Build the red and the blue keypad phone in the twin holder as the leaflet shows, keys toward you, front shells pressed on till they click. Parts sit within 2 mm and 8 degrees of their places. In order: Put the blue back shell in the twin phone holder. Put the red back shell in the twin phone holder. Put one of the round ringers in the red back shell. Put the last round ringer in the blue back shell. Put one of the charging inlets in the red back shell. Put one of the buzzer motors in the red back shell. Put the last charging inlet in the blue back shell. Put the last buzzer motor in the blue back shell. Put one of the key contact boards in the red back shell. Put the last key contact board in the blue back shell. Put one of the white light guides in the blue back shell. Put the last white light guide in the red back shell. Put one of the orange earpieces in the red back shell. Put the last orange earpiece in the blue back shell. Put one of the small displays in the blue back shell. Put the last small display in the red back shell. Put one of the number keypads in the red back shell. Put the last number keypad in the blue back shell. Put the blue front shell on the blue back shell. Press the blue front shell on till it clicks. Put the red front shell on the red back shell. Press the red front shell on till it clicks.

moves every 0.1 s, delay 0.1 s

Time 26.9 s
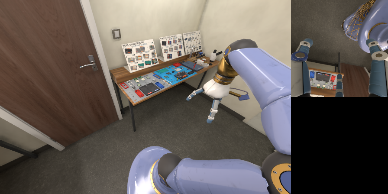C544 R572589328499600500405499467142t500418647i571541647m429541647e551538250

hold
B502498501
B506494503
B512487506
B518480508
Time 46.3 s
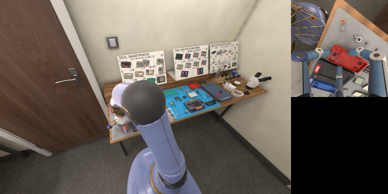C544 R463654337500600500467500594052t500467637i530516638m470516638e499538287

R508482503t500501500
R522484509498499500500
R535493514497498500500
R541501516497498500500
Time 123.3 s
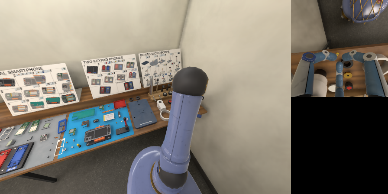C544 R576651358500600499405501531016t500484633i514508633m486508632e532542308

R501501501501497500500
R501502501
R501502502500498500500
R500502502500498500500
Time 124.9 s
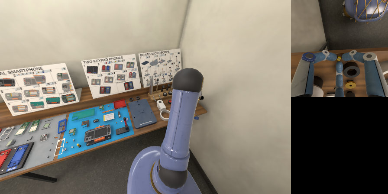C544 R576662362500600500403500526016t500484633i514508633m486508632e535547317

hold
Rt500503500i497499500m502499500
Rt500505500i495498500m504498500
Rt500505500m504498500
R500500500500501500500t500501499i499499499m501500499
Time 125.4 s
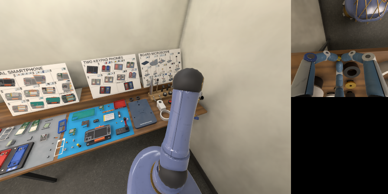C544 R576662362500600500403500526010t500487633i511507633m488506633e535547317

Rt500502498i497498497m504498497
hold
hold
Rm502499499
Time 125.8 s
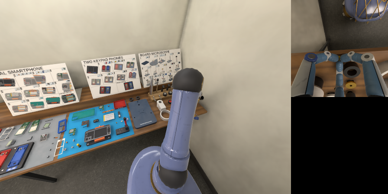C544 R576662362500600500404500527006t500488632i509506631m491505631e535547317

R500499500
R500495499i498498499
R500491498
R500489495
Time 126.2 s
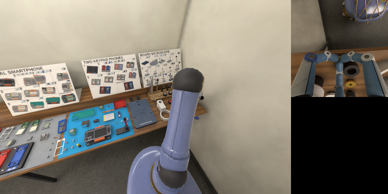C544 R576661362500600500404500527006t500488632i509506631m491505631e535546316

R500488492t500502499
R500487492
R500488493
R500492497
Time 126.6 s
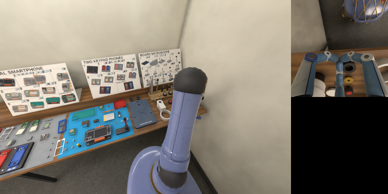C544 R577656359500600500404500527006t500488632i509505632m491505631e534544312

R500497499
hold
hold
R500489500
R500476500
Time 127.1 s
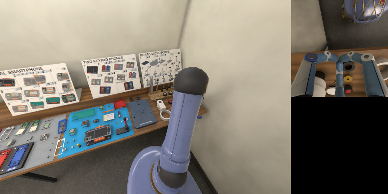C544 R577654359500600500404500527006t500488632i509505632m491505631e533543310

R499463499
R496456499
R486455497500502500500
R476459494500504500500
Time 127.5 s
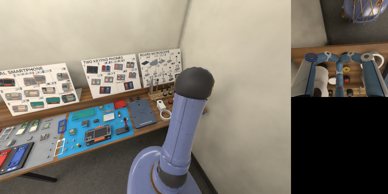C544 R576640358500600500404500526006t500489632i509505632m491505631e532539302

R465468491500505500500
R457478489499506501500
R452486488499507501500
R451491487499507500500
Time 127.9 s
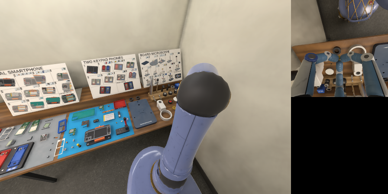C544 R562626355501600501406500533006t500489632i509505632m491505631e529534286

R450493487500507500500
R449495487500507501500
R449498487500507501500
R449499487499507501500
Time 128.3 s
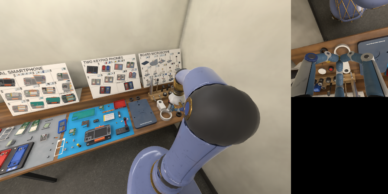C544 R541623349501600501410501543006t500489632i509505632m491505631e529532273

R449499487499507501500
R448500486500507501500
R449501486500507501500
R449501486500507501500
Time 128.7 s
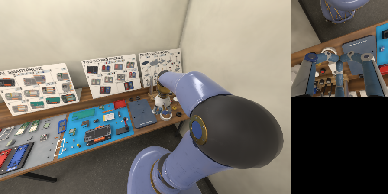C544 R523623344501600500414501551006t500489632i509505632m491505631e530532267

R449500487500507501500
R449500487500507502500m501498500
R449501487499507502500
R448501487499507501500
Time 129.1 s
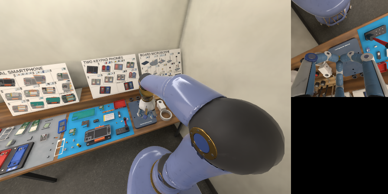C544 R499623337501600501420501560006t500489632i509505632m490505631e528532267

R448500487500507501500
R448500486500507501500
R448501486500507501500
R449501487500507501500
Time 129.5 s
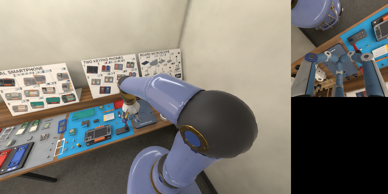C544 R478623332502600500427501568006t500489632i509505632m490505632e524532271

R449500487500507502500
R448500486500507502500
R448501486500507501500
R449501486500507501500i498499499m502499498
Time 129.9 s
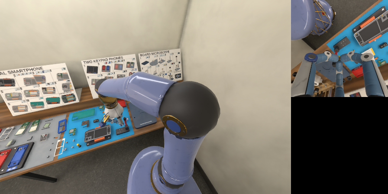C544 R457623326501600500434500575006t500489632i509505632m490505632e517533278

R448501486500507501500
R447501486500507501500
R448501486500508502500
R449502486500507502500e466513510
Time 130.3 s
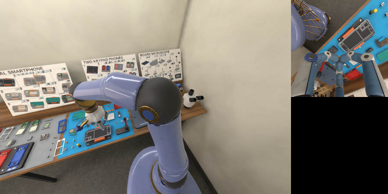C544 R436623320502600500443501582006t500489632i509505632m490505632e505537286

R449503485500507501500
R448504485500507501500
R449506486500507501500
R450508486500507501500
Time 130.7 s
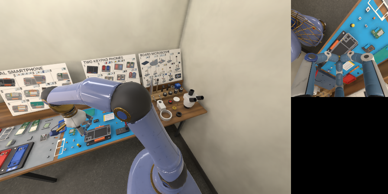C544 R415624314501600500452500587006t500489632i509505632m490505632e490543291

R451512487500507501500
R452517487500507502500
R457526489500506502500
R465534490500505501500
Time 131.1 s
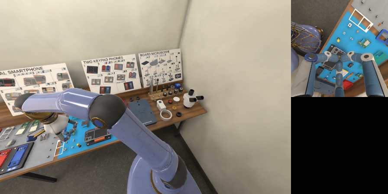C544 R394628308501600500461501592006t500489632i509505632m490505632e472555292

R474541493500503501500
R482542495500502501500
R490534497
R494523498500501501500
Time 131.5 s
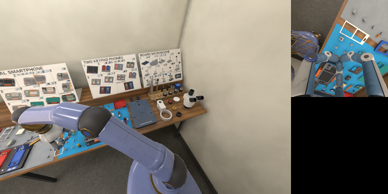C544 R383644305501600500466501594006t500489632i509505632m490505632e461567292

R497512500
hold
Rm503500498
hold
